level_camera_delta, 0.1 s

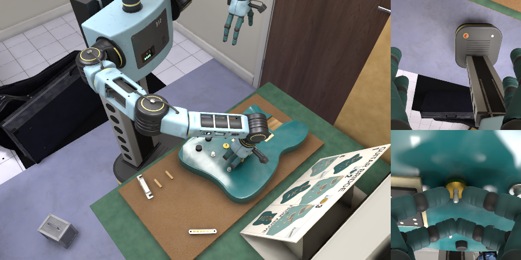R 119 953 608, -18 97 18, -69 0 -73, 10, tips 19 -13 109, 19 13 109, -19 5 107, -19 -6 107. L 140 716 1005, 0 100 0, -53 0 -85, 112, tips 19 66 131, 19 -66 131, -19 -66 131, -19 66 131. Base. Camera 1016, -2 80 61, 100 3 0

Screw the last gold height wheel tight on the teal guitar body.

R511501507501574501490t500508495i500488492m500492494r500508494 L501500500 B500500500
